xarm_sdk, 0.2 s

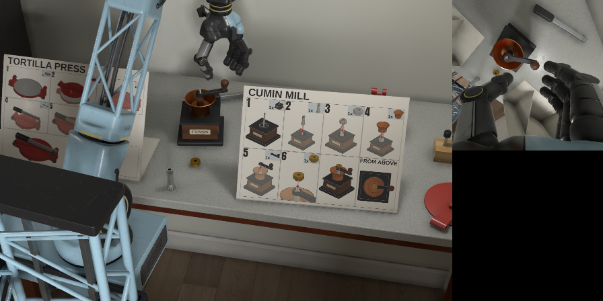R 731 -55 221, 0 0 -100, 80 -60 0, 58, tips 0 -42 176, 30 39 178, 0 40 178, -30 39 178. Camera -782 -582 1237, 73 25 -63, 32 -95 0
arm.set_servo_cartesian([730.7, -55.0, 220.9, -179.9, 0.1, 52.8])
arm.set_gripper_position(325)
arm.move_thumb(0.0, -41.7, 176.0)
arm.move_index(30.3, 39.3, 177.8)
arm.move_middle(0.0, 39.8, 178.1)
arm.move_ring(-30.3, 39.4, 178.0)

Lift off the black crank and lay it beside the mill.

arm.set_servo_cartesian([751.1, -57.8, 203.7, -180.3, -0.3, 44.3])
arm.set_gripper_position(324)
arm.move_thumb(0.0, -42.0, 176.3)
arm.move_index(30.3, 39.1, 177.9)
arm.move_middle(0.0, 39.6, 178.1)
arm.move_ring(-30.3, 39.1, 178.1)
